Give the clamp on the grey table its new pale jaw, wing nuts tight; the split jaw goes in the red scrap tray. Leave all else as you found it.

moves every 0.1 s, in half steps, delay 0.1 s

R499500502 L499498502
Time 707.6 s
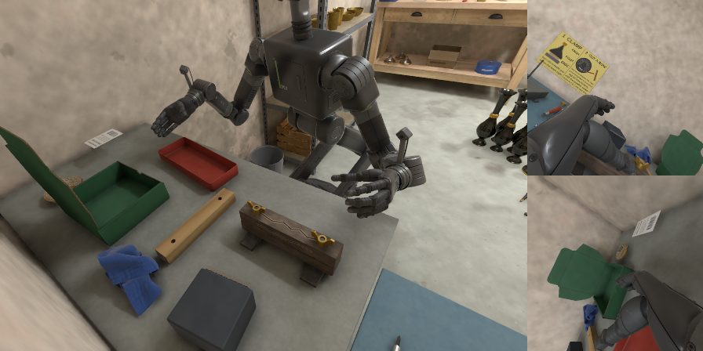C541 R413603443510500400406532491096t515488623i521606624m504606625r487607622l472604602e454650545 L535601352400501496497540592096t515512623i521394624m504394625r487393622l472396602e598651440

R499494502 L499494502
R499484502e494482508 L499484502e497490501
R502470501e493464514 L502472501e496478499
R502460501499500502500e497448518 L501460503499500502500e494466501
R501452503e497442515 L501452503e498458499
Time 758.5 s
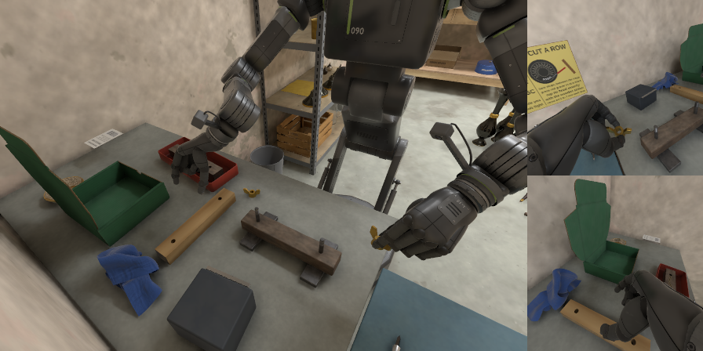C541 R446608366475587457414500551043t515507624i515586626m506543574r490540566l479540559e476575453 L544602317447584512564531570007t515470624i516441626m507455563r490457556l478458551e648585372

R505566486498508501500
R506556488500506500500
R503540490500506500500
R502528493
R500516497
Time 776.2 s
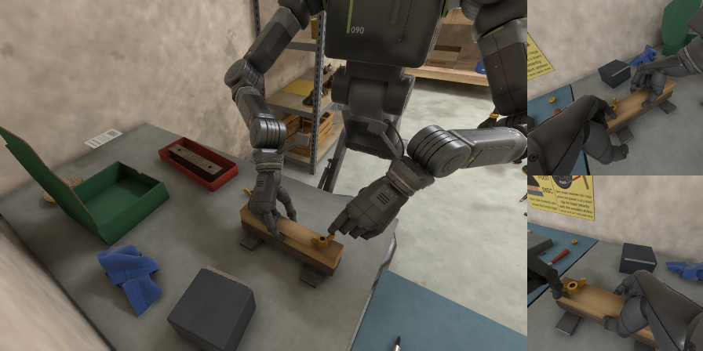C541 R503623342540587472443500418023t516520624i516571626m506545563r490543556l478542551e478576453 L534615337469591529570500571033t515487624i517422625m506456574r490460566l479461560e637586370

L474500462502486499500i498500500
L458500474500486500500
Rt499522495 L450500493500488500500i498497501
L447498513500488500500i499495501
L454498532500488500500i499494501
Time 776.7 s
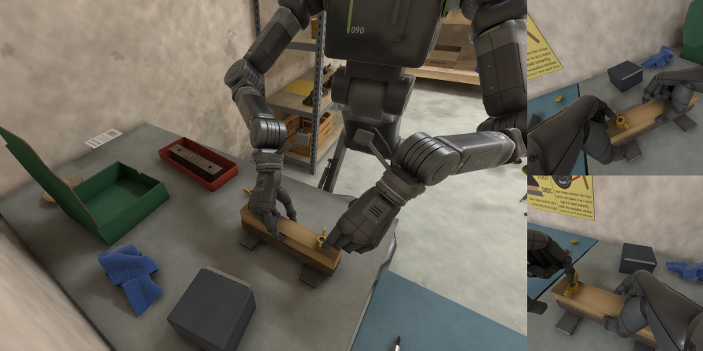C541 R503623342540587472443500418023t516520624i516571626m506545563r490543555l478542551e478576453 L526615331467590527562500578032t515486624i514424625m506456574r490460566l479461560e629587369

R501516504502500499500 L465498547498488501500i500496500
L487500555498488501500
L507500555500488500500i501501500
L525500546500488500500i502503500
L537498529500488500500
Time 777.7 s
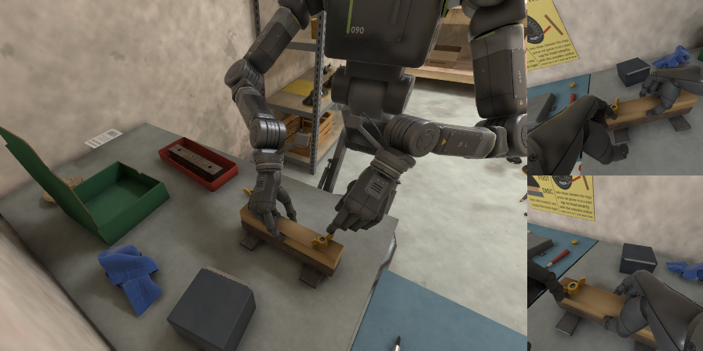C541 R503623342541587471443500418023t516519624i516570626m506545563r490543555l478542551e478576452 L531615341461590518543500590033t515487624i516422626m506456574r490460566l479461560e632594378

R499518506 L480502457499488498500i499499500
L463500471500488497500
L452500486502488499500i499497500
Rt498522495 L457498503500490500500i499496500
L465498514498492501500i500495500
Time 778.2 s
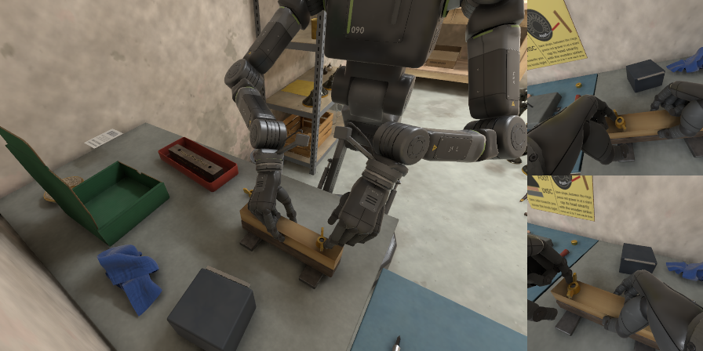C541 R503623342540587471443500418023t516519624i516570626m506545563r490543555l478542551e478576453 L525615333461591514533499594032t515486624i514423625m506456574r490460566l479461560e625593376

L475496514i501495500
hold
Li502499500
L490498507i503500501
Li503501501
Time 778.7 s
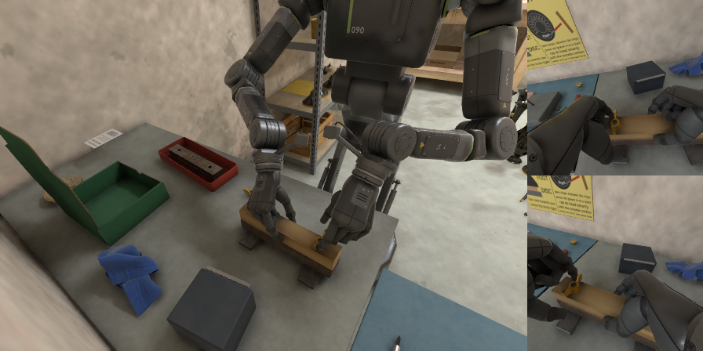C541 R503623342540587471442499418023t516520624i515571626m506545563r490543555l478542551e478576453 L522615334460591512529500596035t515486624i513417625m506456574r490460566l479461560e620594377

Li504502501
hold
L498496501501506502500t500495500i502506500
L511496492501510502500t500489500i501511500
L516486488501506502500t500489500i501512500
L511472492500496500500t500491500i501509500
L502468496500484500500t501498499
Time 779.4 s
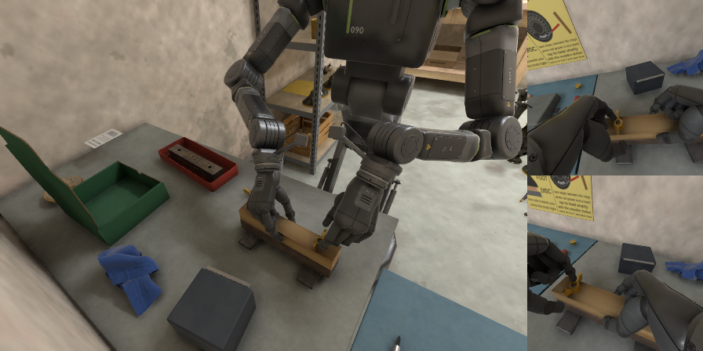C541 R503623342540587471442499418023t516520624i515571626m506545563r490543555l478542551e478576453 L524614332460591514532500595023t515478624i515425626m506456574r490460566l479461560e622593376

Rt498522494i503478494 L493480498500476500500t501493498i501508498m500500498r500499498l500499498
L488492497500470500500t500501500i500502500m500500501r500500501l500499500
L484498495500468500500m500500501r500500501l500500501
L485502494500470500500t500498500i500504500m500501500r499500500l500501500
L488506494500474500500t500502500i499500500m500500501r499500500l500501500
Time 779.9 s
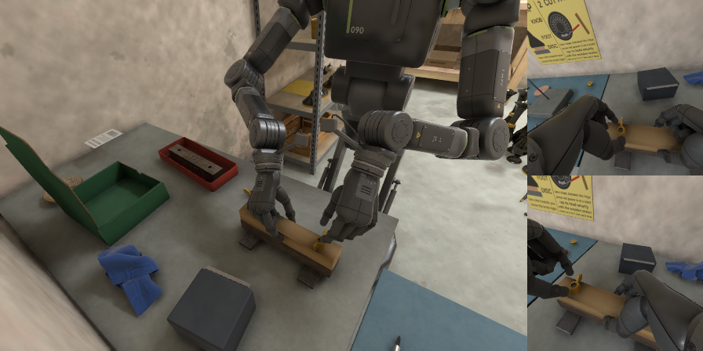C541 R503623342540587471442499418023t516520624i515571626m506545563r490543555l478542551e478576453 L522610330458591504509500600016t515475624i516431625m506456574r490460566l479461560e614594379

L492514496500478500500t500496499i500505499m500500499r500500499l500500499
L494526499500482500500t499500501i499500501m500500501r500500501l500500501
L497526500500496500500t500497500i500503499r501500500l501500500
L500514500500516500500t500495500i501506499m500500498r500500498l501500499e520496490
L502502499500530500500t500501500i500500499m500499500r500500501l501500500e532490476
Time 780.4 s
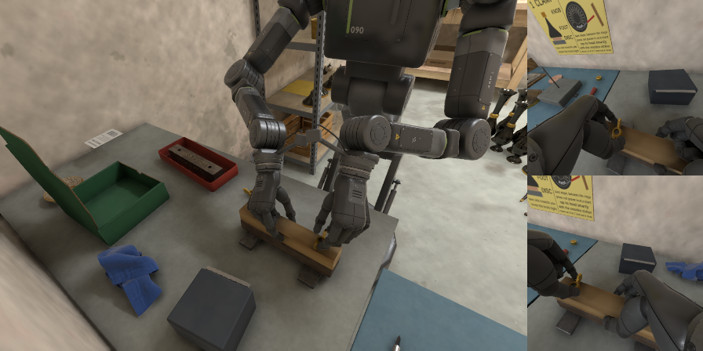C541 R503623342540587471443499418023t516520624i515570626m506545563r490543555l478542551e478576453 L520615330458591499496499600012t515472624i515433626m506457574r490460566l478461560e610595382

L502500499500534500500i500499501r500500501
L499500498500536500500m500500502l500500501
L499498498498536501500
L497498500498534501500
R504518505 L497498500500534500500
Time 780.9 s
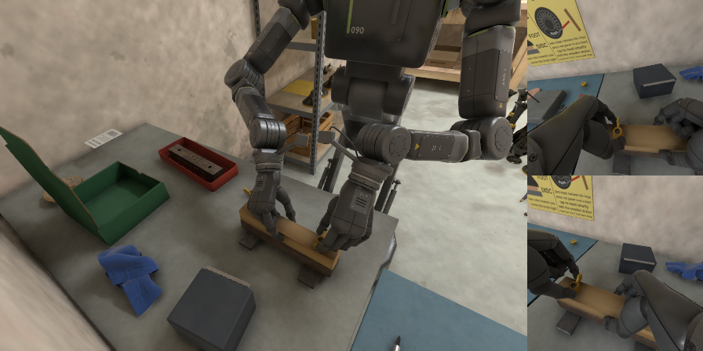C541 R503623342540587471442499418023t516520624i515570626m506545563r490543555l478542551e478577453 L521615329459591510524500597014t516474624i515432626m506457574r490460566l479461560e618593376

L496500498502536499500
L494500499501536502500t498499500i501502499
L496500501501536502500t497499500i501503499
L497500502501536502500t496498500
L496500501500536500500t495499500
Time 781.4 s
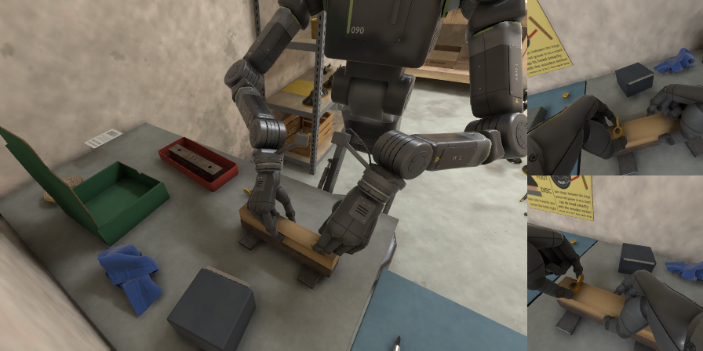C541 R503623342540587471442499418023t516520624i515571626m506545563r490543555l478542551e478577453 L521615329464591521551500586015t518474624i514431625m506457575r490460566l479461560e622588370

Rt497522495 L496500501500538500500t496496499i501505499m500500499r500500499
L497500502500538500500t497492498i502509498m500500497r500500498l500499498
L495500504501538502500t497488497i502512497r500500497l501500497
L495498504501538502500m500500497r500500497l501500497
L494498505502538499500t494487497i502514497m500500497r500500497l501500497
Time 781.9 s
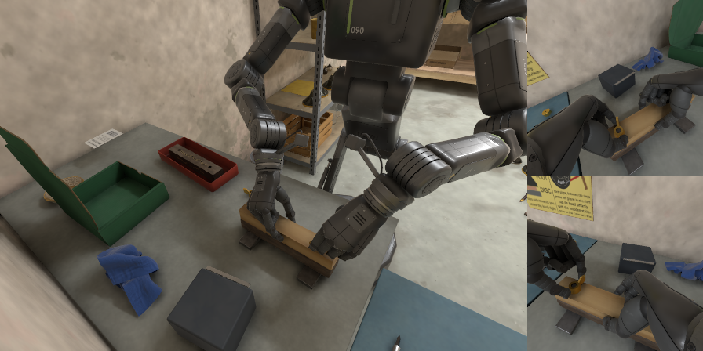C541 R503623342540587471442499419023t515519624i515570626m506545563r490543555l478542551e478577453 L521615329472591531574500567014t522473624i514431625m506456572r490460565l479461558e622583365

L495498506502534499500m500500497r500500497
L495498506500526500500m500500497r500500497l500500498
L496498508501520502500t492490497i502513497m500500497r500500497l500500498
L496500508503516500500t491492498i502512498m500500497l500500498
L496500508503516500500t491494498i502510498m500500497r500499497l500499498
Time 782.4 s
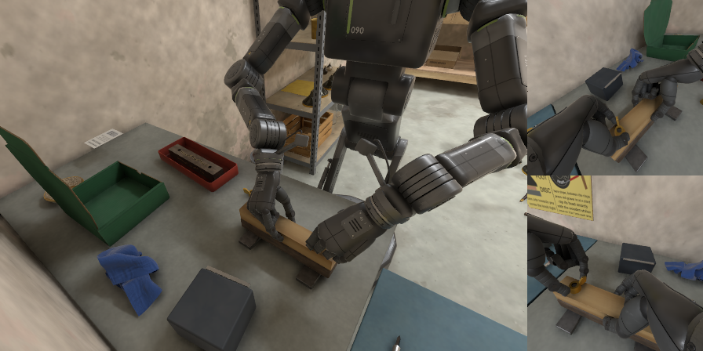C541 R503623342540587471442500419023t515519624i515570626m506545563r490543555l478542551e478577453 L521615328479591536587500549012t525471624i514431625m507456568r491460560l479461554e618579362

L496498511502518499500t490495499i502509498m500500497
L496498511500516500500t490497499i502508498m500499498r499499499l500499499
Li501507499m500499500r499498500l500499500
R498496501500500500500 L500498503500498500500
Lm500500502r500499501l500500501
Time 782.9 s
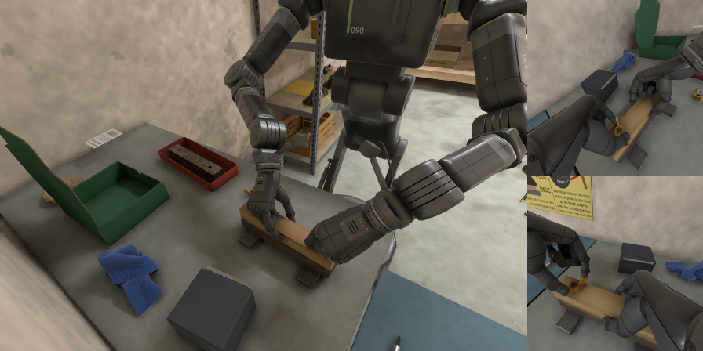C541 R503623342540587471442500419023t515519624i515570626m506545563r490543555l478542551e478577453 L521615328482591537590501543013t526471624i514431625m507455565r490458558l479459552e616578362

L501498502
hold
hold
R501498502t498516497i502485497 L502498503503492500500t492497500
R502494503t499505499i501496499 L504498505503478500500t492504501i501500500m500500502r500500502l500500502
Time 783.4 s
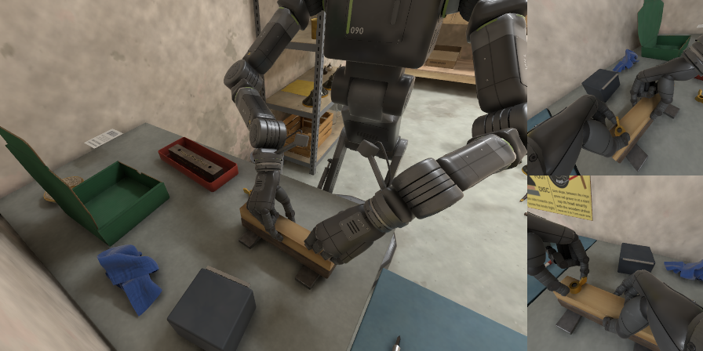C541 R502623342540587471441500419024t515519624i515570626m506545563r490543556l478542551e478577453 L520615328481591537589500545013t526471624i514431626m507456566r490458559l478459553e617578362

R499470506500492500500t500499500i500501500 L504492505501472502500t490514501i501490500l500500503
R496446511498484501500t500498500i500501500 L504486505500472500500t491520500i501483500m500502505r500503504l500500504
R484434532500476503500t500497500i500501500 L496474508501476502500t493520499i501483499m500502505r500502504
R472446559501468504500t500496500i500505500m500500502r500499501l500499501 L485468514502482503500t496513499i500490500m499500506r500501504
R460466583502462503500t500494500i500509500m500499505r500499502 L471476525502486503500t499505500i500497500r500499503l500500501
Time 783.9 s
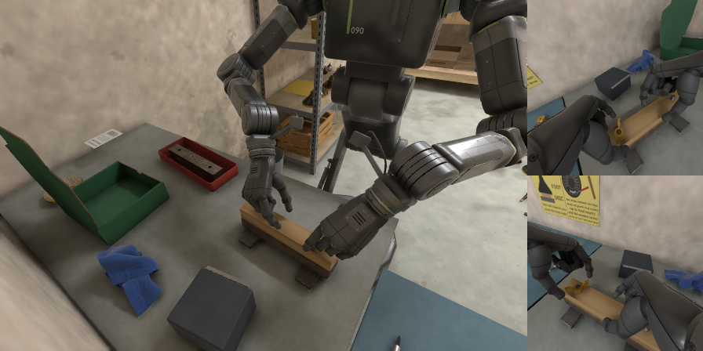C541 R501613346541588476452499413027t515516624i515572626m506545563r490543556l478542551e473572455 L520612329472590533577500564040t515491624i515415625m507458571r490460563l478459557e621581364

R452486599502460503500t500497500m500500506r500498506l501498505 L459488536504486502500m500499502r500500502
R448498607502458503500m500500506r500499504l501499504 L454500542505486504500t501499500
R450500606501458504500m500500506r500498507l501498504 L455504540504486505500
R454510601501460504500m500499505r500499505l501498503 L459506536502488503500t500499500l501502502
R459524594502464503500t500501500r500499505 L463506533502488503500
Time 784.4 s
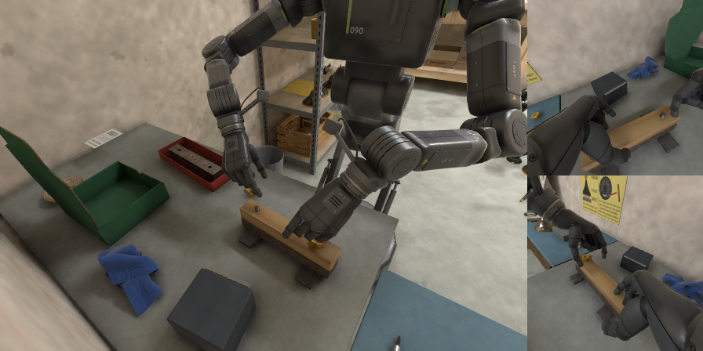C541 R489611371543590492484499401035t515513624i515580626m506544572r490540563l479539556e460563474 L509611337466588532568500573043t515493624i515413626m506456574r490460566l478460558e616584367

R467542575501472502500r500500502l500500502e494496548 L469506529502490503500l501501501
R476554554501480502500r500500501 L474504525502492503500
R485560537501486502500 L479502519501492502500
R493556523501490502500l500501501 L484502515501494502500
R497544515
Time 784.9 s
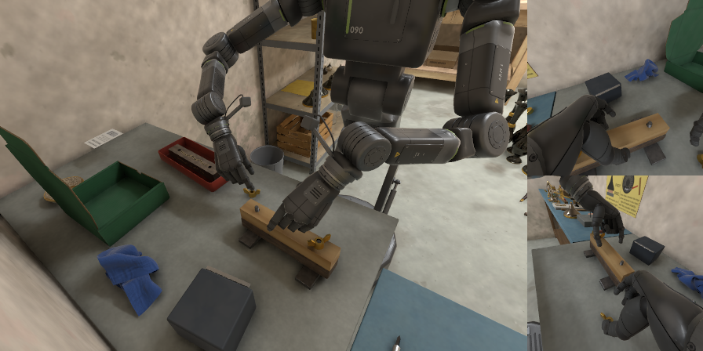C541 R481623387543590501504500400034t515513624i515580626m506544574r490540566l479538558e459563486 L501612343461587531562500579043t515493624i515413626m506456574r490460566l479461559e609587372

R497532510500496500500
R499516506 L503498500
hold
hold
hold
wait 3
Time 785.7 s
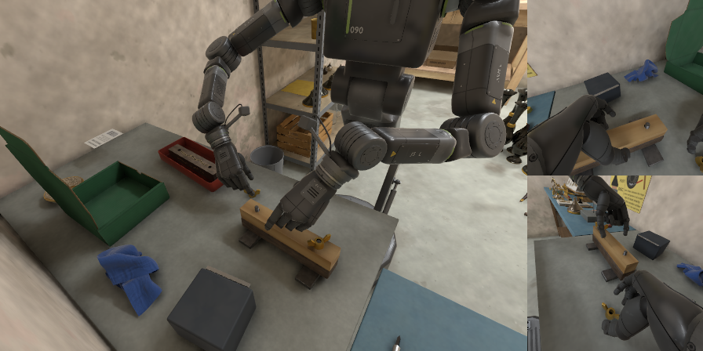C541 R481629389543590503507500400034t515513624i515580626m506544574r490540566l478539559e460566486 L500612344461587531562500579043t515493624i515413626m506456574r490460566l479461559e608588373

R504498499 L504498499
hold
R504496499
hold
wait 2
R498512501500500503500t500505500i500495500 L500516500t500496500i500504500
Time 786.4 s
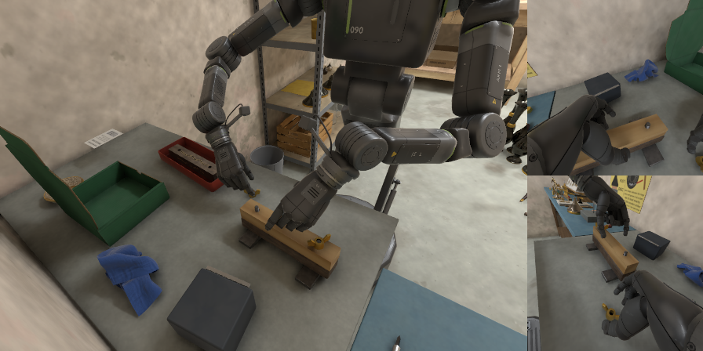C541 R481629388543590503507500400034t515513624i515580626m506544574r490540566l478539559e460566486 L501612344461587531562500579043t515493624i515413626m506456574r490460566l479461559e609588372

R497526502 L499532498500502500500
R500532503i500495500 L500540500i500504500
R503528500t500504500i500494500 L500532500498502501500t500496500i500504500
R503522500t500504500i500494500 L501526502i500504500
R503514500i500493499 L503518500t500497500i500504500
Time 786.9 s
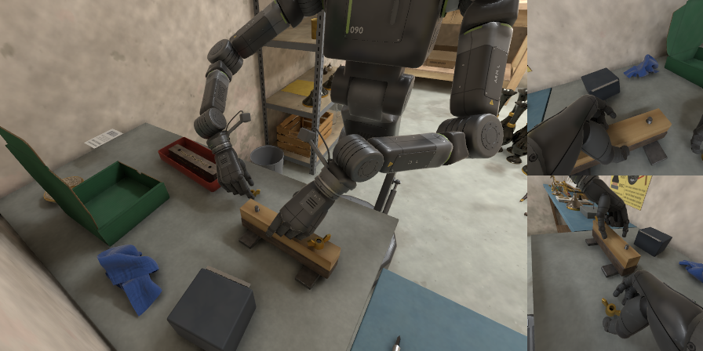C541 R480635389542591503507500400026t515518624i515575626m506544574r490540566l478539559e462569485 L500619344461587531562500578037t515489624i515418626m506456574r490460566l479461559e608589374

Rt500504500i500493499 L503510500t500497500i500505500
R502500499t500504500i500494500 Lt500496500i500505500
Rt500504500 Lt500496500i500505500
Rt500505500i500496500 Lt500496500i499506500
R503500500i500494500 Lt500501500i499506500
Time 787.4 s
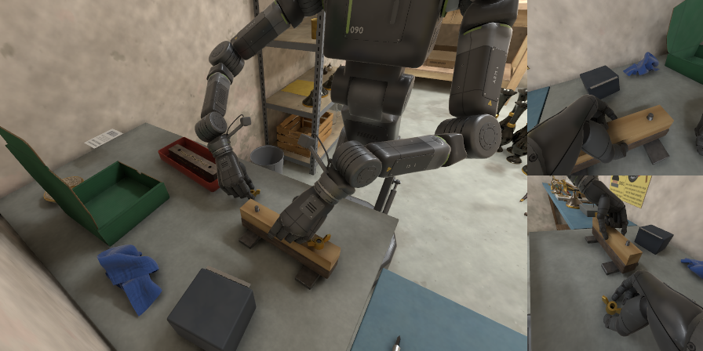C541 R480637388542591502506500400017t515523624i515566626m506544574r490540566l478539559e463570485 L500622344461587531563500578028t515484625i515425626m506456574r490460566l479461559e608590375

Rt499505500i500494500 Li500506500
Rt499505500i500495500
Rt499506500i501494500 Lt500493499i501507498
Rt499502499i500498499 Lt501486498i502512497m500500497r500500497l500500498
Rt499508498i501493498r500500499 Lt501482497i502517495
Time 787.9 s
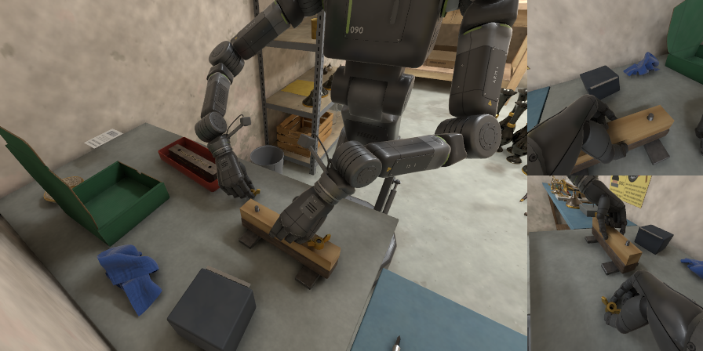C541 R480637388542591503506500400010t516527625i516559626m506544574r490540566l478539559e463570485 L500622344461587531563500578025t515484624i515430626m507457574r490460566l479461559e608590375

Rt500514496i502488495m500500497r500500497l501500498 Lm500500497r500500497l501500497
Rt501518495i503484494 Lm500500497r500500497
R503500500500500500500m500500497r500500497l501500497 Lm500500497r500500497l501499498
R503486500500504500500t501518495m500500497r500500497 L503498500m500500497r500500497l500500498
R503464500500512500500t500517495m500500497r500500497l501500498 L503500500m500500497r500500497l500500498
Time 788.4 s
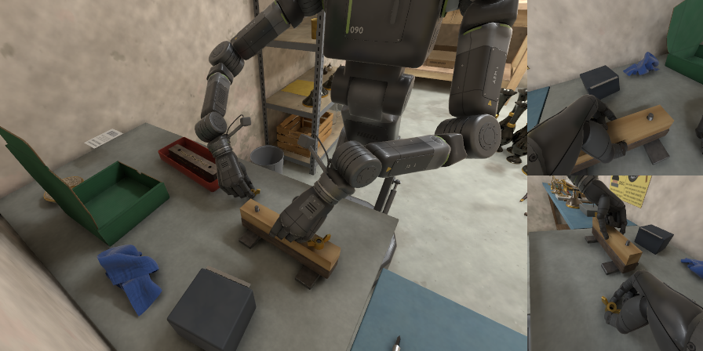C541 R480637388542591503506500400008t516528624i516557625m506544571r490540563l479539557e463570485 L500622344461587531563500578024t515482624i515431625m507456569r490460562l479461556e608590375

R497442490500522500500t501515496i502487495m500500497r500500497l500500498 L503502500
R492436476500528500500t501509498i501492498m500500497r500500497l500500498e479464506 Lm500500497r500499497l500499498
R486440458500534500500t501511497i501490497m500500497l500500498
R481450442500538500500t501513497i501488496m500500497r500501498l500501498 Lm500500497l500499498
R485458431500540500500t502514496i502486495m500500497l500501498 L503504500
